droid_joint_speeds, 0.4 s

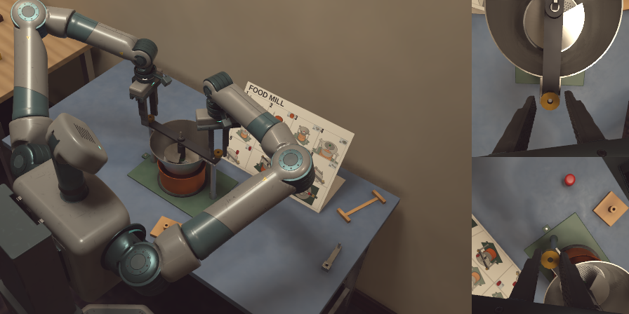R joints 111 19 -90 102 110 -93 -149, 531 -19 247, 1 -2 -100, -79 61 -2, 28. L joints 140 46 -132 119 -62 73 166, 497 273 220, 0 0 -100, -95 -32 0, 47. Torso joints 619. Base. Camera -331 -862 1498, 51 46 -73, 70 -72 4

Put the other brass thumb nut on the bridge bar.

[-0.03, -0.05, 0.00, -0.03, -0.03, 0.01, -0.10, 0.86, 0.00, 0.00, 0.00, 0.00, 0.00, 0.00, 0.00, 0.63, 0.002, 0.000, 0.000, 0.000]
